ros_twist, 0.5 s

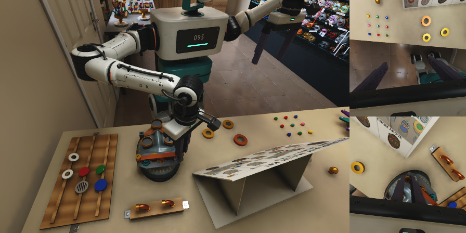R 505 -221 118, 0 0 -100, 41 -91 0, 18. L 330 240 314, 0 0 -100, 0 -100 0, 128. Base. Camera 791 -383 610, -65 29 -70, 38 93 4

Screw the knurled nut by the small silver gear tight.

right_twist: {linear: {x: 0.001, y: 0.000, z: 0.000}, angular: {x: 0.00, y: 0.00, z: -0.31}}
right_gripper: {position: 0.009}
left_twist: {linear: {x: 0.000, y: 0.000, z: 0.000}, angular: {x: 0.00, y: 0.00, z: 0.00}}
left_gripper: {position: 0.128}
cmd_vel: {linear: {x: 0.000, y: 0.000}, angular: {z: 0.000}}
